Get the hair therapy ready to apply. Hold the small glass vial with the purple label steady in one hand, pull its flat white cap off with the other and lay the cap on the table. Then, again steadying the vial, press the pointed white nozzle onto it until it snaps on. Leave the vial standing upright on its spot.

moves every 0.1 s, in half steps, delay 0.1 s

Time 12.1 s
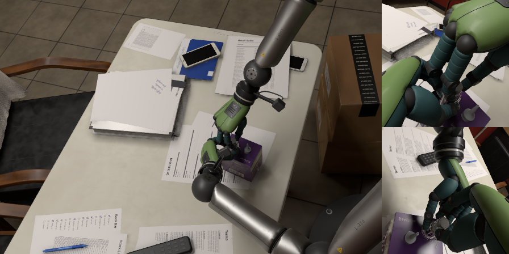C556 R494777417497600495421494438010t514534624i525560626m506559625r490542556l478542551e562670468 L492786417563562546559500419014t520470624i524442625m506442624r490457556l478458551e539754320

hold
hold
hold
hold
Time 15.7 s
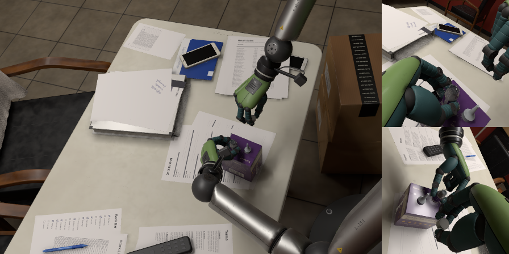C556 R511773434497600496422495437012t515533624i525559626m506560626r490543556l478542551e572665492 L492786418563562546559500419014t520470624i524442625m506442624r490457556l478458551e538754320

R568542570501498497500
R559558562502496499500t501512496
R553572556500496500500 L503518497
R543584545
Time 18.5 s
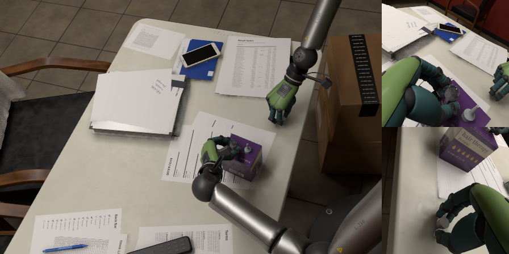C556 R533813457497600496425495434017t514531624i525564626m506564625r490543556l478542551e589703519 L492786417563563546559500419014t520470624i524442625m506442624r490457556l478458551e538753320

R501504502t501486501i499503500r500500505l501498505
R501502502t501488501r500499503
R501492502t500490501i499499500r500500502
R500476500r500500502l501500502
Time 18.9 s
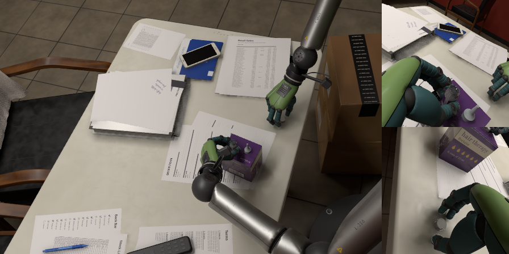C556 R533812457497600496425495434035t515520624i524571625m506571625r490541562l478539556e589703519 L492786417563563546559500419014t520470624i524442625m506442624r490457556l478458551e538753320

R497450499500498500500t500503500r500500502
R496428495502494499500t500508500r500500502
R489414487502490499500l500500502
R486416484501490497500t500505500r500499501
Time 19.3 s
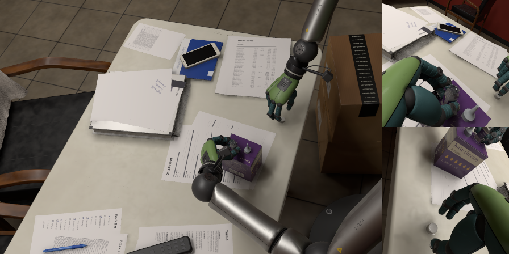C556 R533802457497600496427495432038t515518624i524571625m506571625r490541565l479539558e588692519 L492786418563563546559500419014t520470624i524442625m506442624r490457556l478458551e538753320

R492450488r500499501
hold
hold
R498502501
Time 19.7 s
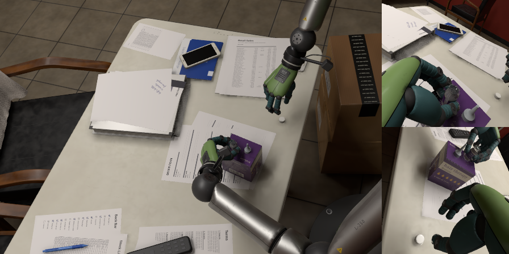C556 R532791455498600497430497429033t515523624i524571625m506571625r490540566l479539560e585680515 L492786417563563546559500419014t520470624i524442625m506442624r490457556l478458551e538753320

hold
hold
hold
R496502501
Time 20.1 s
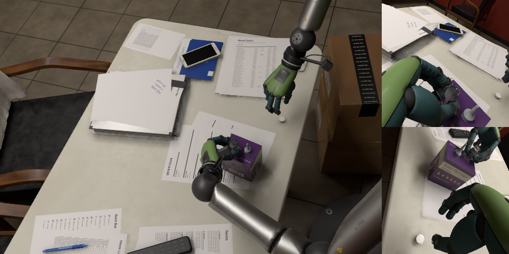C556 R532791455499600497430497429033t515523624i524571625m506571625r490540566l479539560e585680515 L492786417563563546559500419014t520470624i524442625m506442624r490457556l478458551e538753320

hold
R497500499
hold
hold
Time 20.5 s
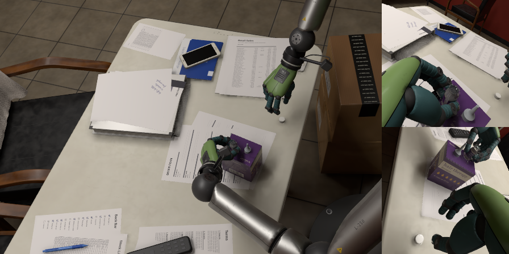C556 R532791455499600497430497429033t515523624i524571625m506571625r490540566l479539560e585680515 L492786417563563546559500419014t520470624i524442625m506442624r490457556l478458551e538753320

hold
Rt500499500i500502500m500498499
Rt499491501i498511502m500490494
Rt499479502i496524502m499479477
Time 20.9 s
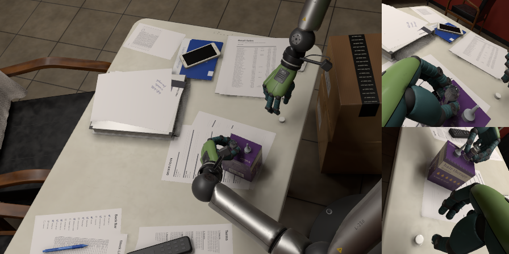C556 R531791455499600497430497429033t515523624i524571625m506571625r490540566l479539560e585680515 L492786417563563546559500419014t520470624i524442625m506442624r490457556l478458551e538753320

Rt500470499i494529499m500475459
Rt500473497i494523496m501484459
Ri495512496m501494473
Rt500493498m500498491
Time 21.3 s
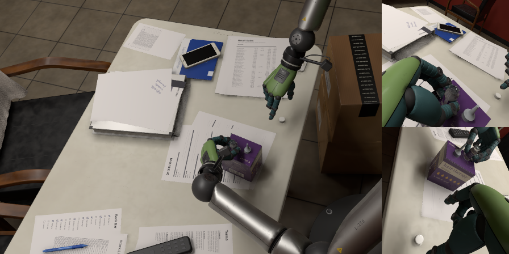C556 R531791455498600497430497429062t515495625i518600626m506544586r490540566l479539560e585680515 L492786417563563546559500419014t520470624i524442625m506442624r490457556l478458551e538753320

Rm500500496
hold
hold
hold
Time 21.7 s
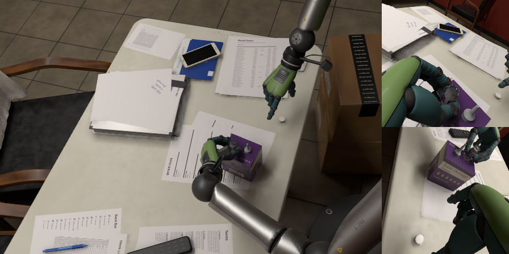C556 R531791455498600497430497429070t515488623i515602625m506544575r490540566l479539560e585680515 L492786417563563546559500419014t520470624i524442625m506442624r490457556l478458551e538753320

R497480497500498500500t500509502i500497501
R492458490500496500500t500514502i500491501
R484452478502494499500t500516501i500488500
R476454466502494499500t500512500i500490499
